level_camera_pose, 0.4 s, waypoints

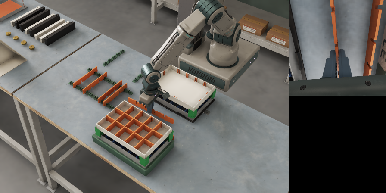R 22 1314 1264, 0 100 1, -57 0 -82, 3. Base. Camera 1345, 0 70 72, 100 0 0
R506829566500600501443500418003 B500500500

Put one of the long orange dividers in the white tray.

R509813568500600500442500418000
